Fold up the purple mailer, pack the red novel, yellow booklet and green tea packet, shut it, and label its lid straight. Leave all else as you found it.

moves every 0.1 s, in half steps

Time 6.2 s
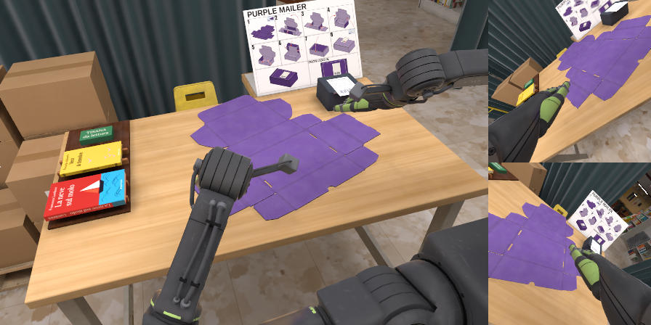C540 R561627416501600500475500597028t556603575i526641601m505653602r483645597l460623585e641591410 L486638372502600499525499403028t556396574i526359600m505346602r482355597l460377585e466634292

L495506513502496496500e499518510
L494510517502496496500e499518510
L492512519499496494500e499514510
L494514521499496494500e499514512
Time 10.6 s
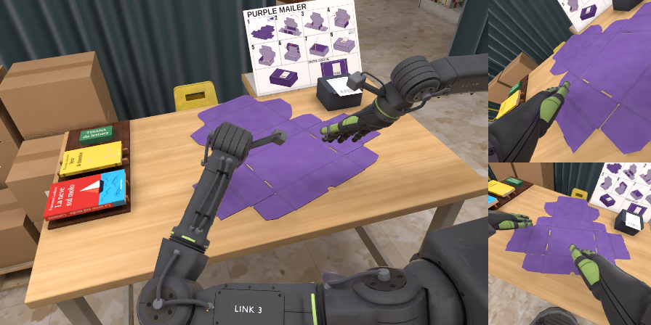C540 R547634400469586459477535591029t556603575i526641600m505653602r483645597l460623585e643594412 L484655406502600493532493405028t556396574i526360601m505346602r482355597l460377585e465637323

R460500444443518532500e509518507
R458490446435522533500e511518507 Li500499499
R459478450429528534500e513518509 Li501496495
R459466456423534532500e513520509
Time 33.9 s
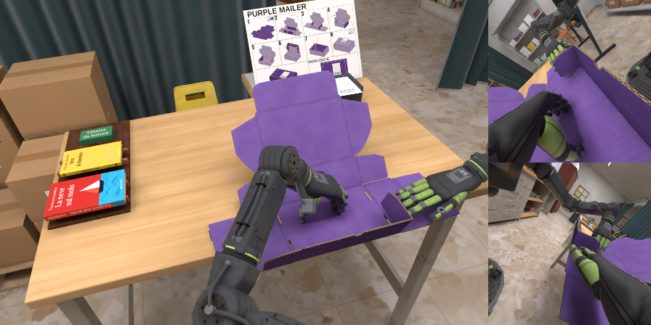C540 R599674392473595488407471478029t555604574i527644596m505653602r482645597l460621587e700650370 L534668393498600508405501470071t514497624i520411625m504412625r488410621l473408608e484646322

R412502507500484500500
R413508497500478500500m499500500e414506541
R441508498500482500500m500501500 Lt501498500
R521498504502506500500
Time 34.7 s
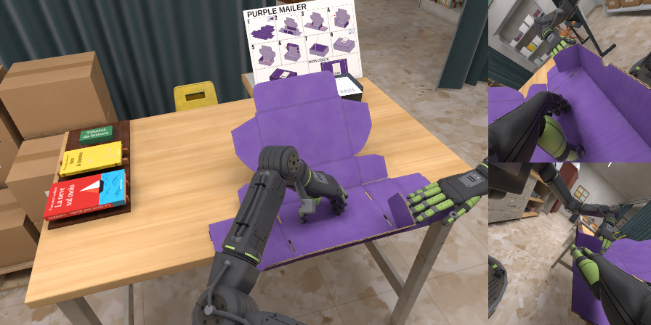C540 R610674387472595489407470479030t555604574i527643597m505654602r482645597l460621587e705649367 L534668393499600508405501470071t514497624i520411625m504411625r488410621l473408608e484646322

R603476501498504500500e572464442
R546442535499510492500e516460498
R488418562502514484500
R455416571506514479500i500501499
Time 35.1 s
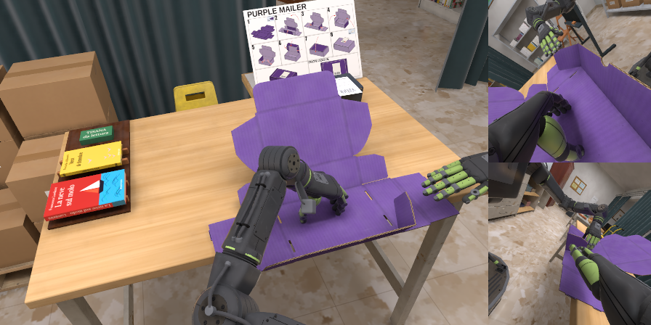C540 R617661395478597492404477486029t555604574i527643597m505654602r482645597l460621587e711642364 L534668393499600508405501470071t514497624i520411625m504411625r488410621l473408608e484646322

R441434573512508477500
R421462575518494476500
R418486565520486478500
R447498536515488486500
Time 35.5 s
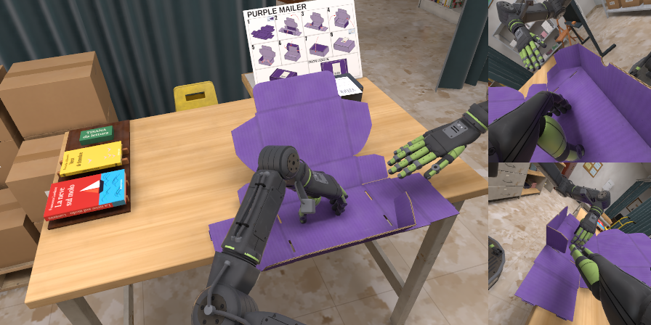C540 R603654409494600503402494481030t555604574i527644596m505654602r482645597l460621587e690635380 L534668393499600508405501470071t514497624i521410625m504411625r488410621l473408608e484646322

R483500512
hold
R500500500500500502500
Rt501500500i499499501m500502498l500501499
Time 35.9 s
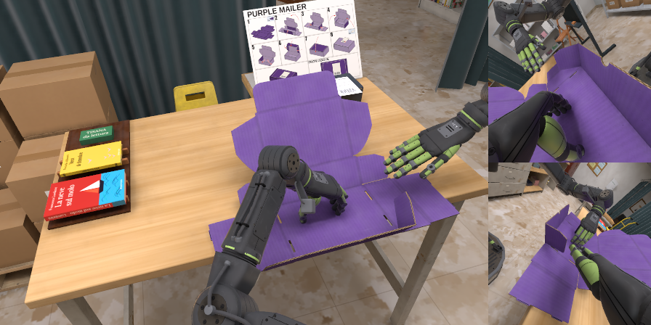C540 R602654410494600505402495480030t555604574i527644596m505654602r482645597l460621587e687634381 L534668393499600508405501470071t514497624i521411625m504411625r488410621l473408608e484646322

Rt514488507i498493508m500498502r500499501
Rt523462524i496481518m500487511r502492508l501499501
Rt509432540i496472522m499467520r503485514l504493508
Rt471413543i496473517m499463518r504470520l507490510
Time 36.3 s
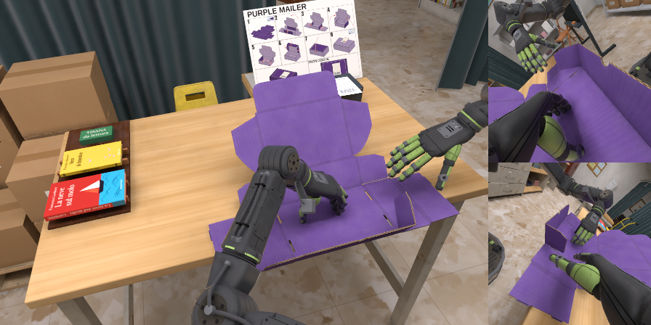C540 R602654410494600505402495480056t575555607i523621617m504630619r484633608l463617592e687635381 L534668393499600508405501470071t514497624i521411625m504411625r488410621l473408608e484646322

Rt441420526i498483509m500469510r503478514l509489510
Rt453452509i499490505r502482508l507489508
Rt470476498m500493501r501489504
Rt489491498l502496503
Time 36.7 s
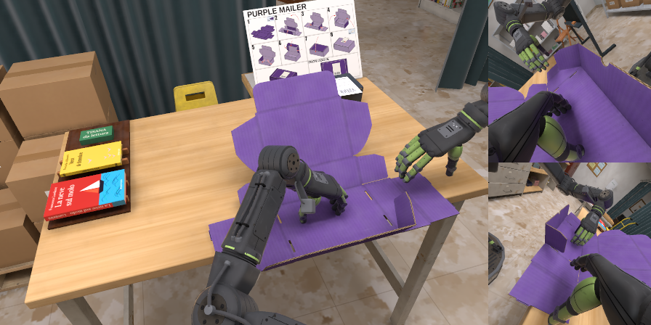C540 R602654410494600505402495480096t518491624i521607624m504607625r487609621l471605602e687635381 L534668393499600508405501470071t514497624i521411625m504411625r488410621l473408608e484646322

hold
R484502498500500498500t498510501i500486502m500490500r500490500l501493504
R443510492502500496500t499514501i500485502m500487500r500488500l501491505e459494516
R406518486501498492500t499507501m500489500r500488500e428490526
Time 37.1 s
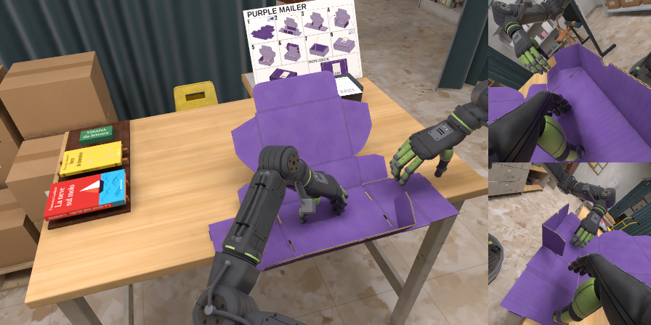C540 R594655409496600505402497479080t515500625i521593626m504596626r487597622l472598606e683634383 L534668393499600508405501470071t514497624i520411625m504411625r488410621l473408608e484646322

R391522481501498490500t500504500r500495500e410488528
R404522482501498492500t500500499i500502500m500501500r500496500l500496502 L496518498e498498498
R432516485t500510501i500498500m500499500 L494496499
R457512488t500501500i500501500m500499500 L477478490494496503500
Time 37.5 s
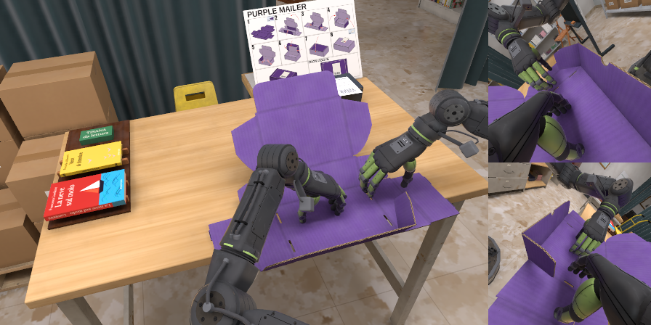C540 R576660405501600505402502478073t515505625i521591626m504594626r487592622l472593608e667632387 L533668393498600506405500470069t515495624i521410625m504411625r488410621l473408608e484645322

R467510487t500510501i500495500m500495500 L435470475492484501500t501501500i500502500m500499500
R462508484t500498500i500502500m500500499 L400472462488472497500
R450510479t500507500i500497500m500498500 L385480460483466492500t500501500
R439514476t500495499i500501499 L384484470478460486500i500499500
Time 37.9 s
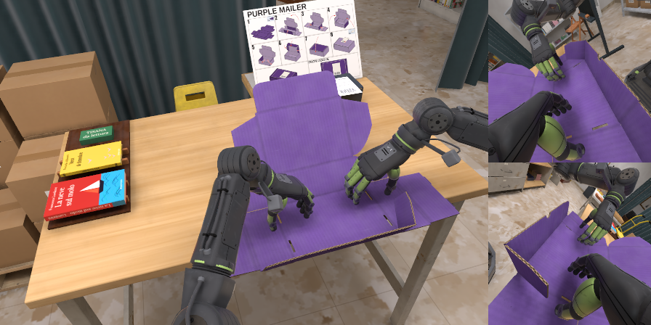C540 R567662402501600505402502478067t515509625i521590626m504592625r487592622l472593608e660633388 L512663385502600496413500450070t515496624i521411625m504411625r488410621l473408608e478641312

R433516477m500499500 L386486484474448481500
R439518478 L391490493469438475500
R458524482 L393490497469434473500e490482481
R475530489 L402492504471434469500
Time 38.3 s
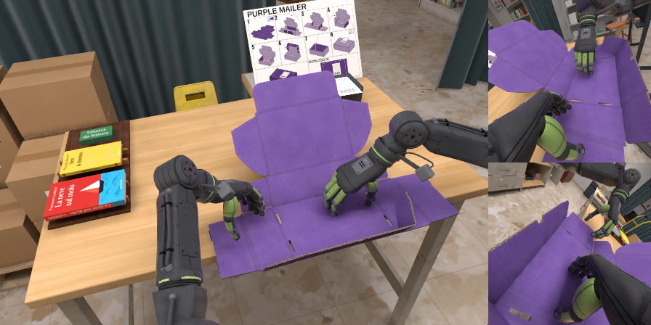C540 R555667398500600505402501478071t515503624i521589625m504591625r487592622l472593608e649635387 L488661382528594481445499417070t515496624i521411625m504411625r488410621l473408608e475638305

R487532493 L432498519476436464500
R496542496 L461506534482438460500
R502542498i501508501 L476510543485438457500
Ri501510501 L481510546485440457500
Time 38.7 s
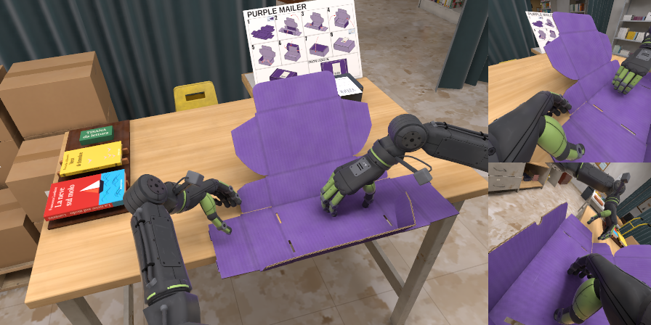C540 R553667397498600506402499478071t514501624i520583625m504591625r487592622l472593608e648636387 L481661389562578491489498401070t515496624i521411625m504411625r488410621l473408608e475640304

R504542500i501512501 L487512548486440459500
Rt501503500i502514500 L509514549488450465500
Rt501504501i502516500 L555514548494474483500e501512494
Rt502504501i502517499 L582508530500498498500
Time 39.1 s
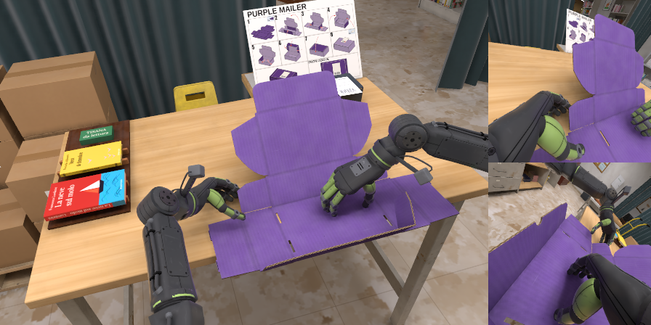C540 R553667397497600506402498478071t514501624i520583626m504591625r487592622l472593608e648637387 L487663400576564507516492402070t515496624i521411625m504410625r488410621l473408608e475643302

Rt502505501i502519499 L558492480507522509500
R502542498501500492500i503520498 L524482443512540519500
Ri503521498 L507478449517556528500i500501500
Ri503522497 L509482469520566536500
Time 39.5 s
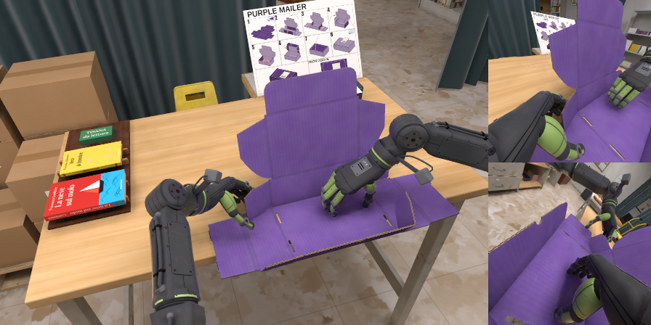C540 R554667397497600506402499479071t515502624i521585626m504591625r487592622l472593608e648636387 L493660390564576491484501401071t515496624i520409625m504410625r488410621l473408608e474642301

Ri503523497 L512484483522570538500
R502542500i501511498 L517486488524568536500i501503500
Rt502508501i498495502m500501502 L523488494530568533500
Rt502513501i498488503m500500502 L532490501536566532500e511490531
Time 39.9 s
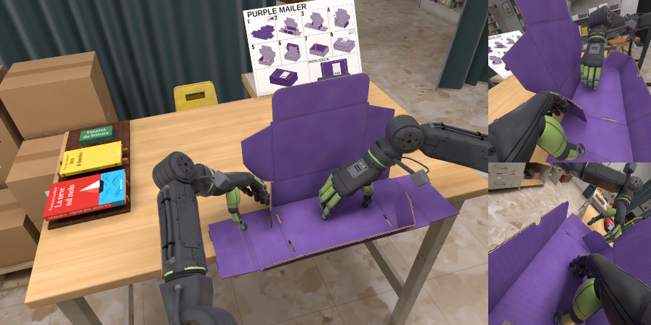C540 R552667397499600507402501478083t513498624i522604624m504588623r487592622l472593608e647636387 L495658387534592482437508422069t515496624i520412625m504411625r488410621l473408608e477640311

Rt502519501i498485503m500499502 L537494506539564530500i502501500e509490525
Rt502524501i499483503m500497502 L546500513541558526500i502499500
L569504527546548521500
Rt501522500m501500501 L572516535544524521500i500498500
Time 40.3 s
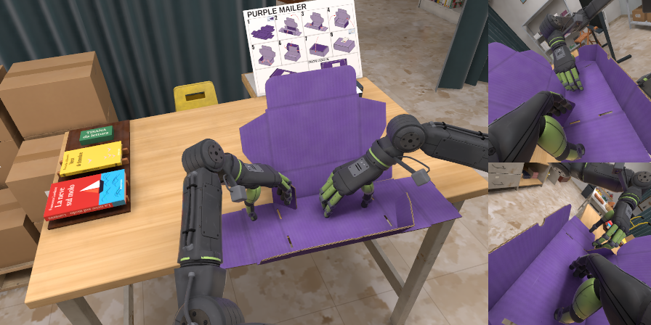C540 R553667397499600507402500479075t513503625i520598625m503587625r487592622l472593608e647636387 L506659392511599504412512454069t515496624i522412625m504411625r487411621l473409608e479640315

Rt502517500i501489501m501500501 L560526536538490520500i499499500
Rt502514500 L541524530528474515500i499499500
Rt502508500i501491500m501501500 L520514516515482506500
Rt501504500m501502500 L498500500498500498500
